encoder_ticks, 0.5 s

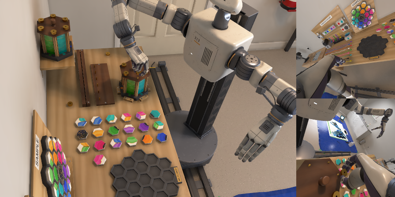R joints 109 55 -99 113 130 -62 -59, 435 -122 193, 12 7 -99, -31 95 3, 19, tips 15 31 123, 24 66 125, 7 64 124, -10 42 56, -22 41 51. L joints 89 93 -53 105 92 -89 13, 429 499 308, 0 0 -100, -100 0 0, 96, tips 15 12 123, 21 -106 124, 4 -106 125, -13 -107 122, -28 -104 102. Torso joints 625. Base. Camera 1175 665 1197, -49 -46 -74, -76 64 11
3288,2672,920,3339,3530,1339,1376,19,15,31,123,24,66,125,7,64,124,-10,42,56,-22,41,51,3059,3106,1449,3245,3090,1038,2194,96,15,12,123,21,-106,124,4,-106,125,-13,-107,122,-28,-104,102,625,0,0,2048

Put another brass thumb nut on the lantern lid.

3262,2677,912,3347,3509,1358,1367,4,17,38,122,23,61,124,6,60,123,-10,43,55,-22,42,51,3059,3106,1448,3244,3090,1038,2193,96,15,12,123,21,-106,124,4,-106,125,-13,-107,122,-28,-104,102,625,0,0,2048
